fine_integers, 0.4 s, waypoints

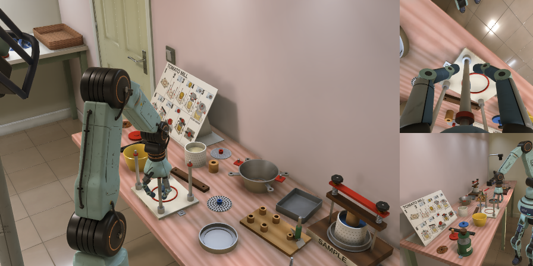R 336 -167 102, -1 -2 -100, 82 57 -1, 31, tips 0 -24 146, 20 12 147, -21 12 147. Base. Camera -914 -175 1043, 87 -9 -49, -11 -99 0
33604,-16694,10180,14616,27792,-267,3099,0,-2368,14643,2017,1158,14685,-2051,1158,14676,0,0,0

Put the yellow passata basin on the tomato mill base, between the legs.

33643,-16701,16637,14607,27771,-261,11442,0,-7083,14671,6174,3575,14713,-6182,3569,14703,16,15,-3
